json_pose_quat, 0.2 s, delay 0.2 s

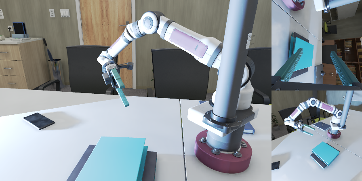R 258 215 183, -93 20 -32, -24 33 91, 80. Camera -272 532 436, 77 -53 -36, -57 -82 -1
{"arm": {"position": [0.258, 0.215, 0.183], "rotation": [0.425, 0.418, -0.697, -0.399], "gripper": 0.080}}

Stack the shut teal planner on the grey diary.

{"done": true}
